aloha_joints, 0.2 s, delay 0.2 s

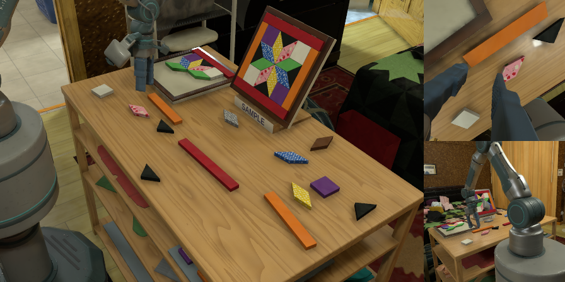R joints 14 30 110 -10 50 -122, 476 -141 67, -21 -9 -97, -88 -42 22, 47. Torso joints 79. Base. Camera -348 -1160 840, 60 52 -61, 66 -75 2
[0.236, 0.531, 1.921, -0.175, 0.876, -2.126, 0.52, 0.079, 0.000, 0.000, 0.000]

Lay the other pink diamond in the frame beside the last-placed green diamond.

[0.320, 0.466, 2.101, -0.221, 0.760, -2.141, 0.53, 0.079, 0.000, 0.000, 0.000]
